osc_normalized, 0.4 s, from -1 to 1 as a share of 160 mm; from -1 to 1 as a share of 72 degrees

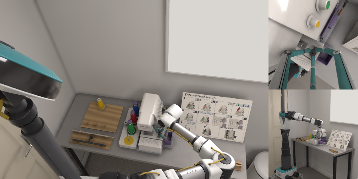R 513 -284 878, 12 26 -96, -19 -94 -28, 19, tips 0 -17 199, 14 5 197, -15 7 199. Base. Camera -278 -298 2281, 63 11 -77, 7 -99 -9

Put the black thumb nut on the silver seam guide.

[0.000, 0.000, 0.000, 0.000, 0.000, 0.000, 0.94, 0.000, 0.000, 0.000, -0.001, 0.006, 0.002, 0.007, 0.003, -0.003, 0.000, 0.000, 0.000]
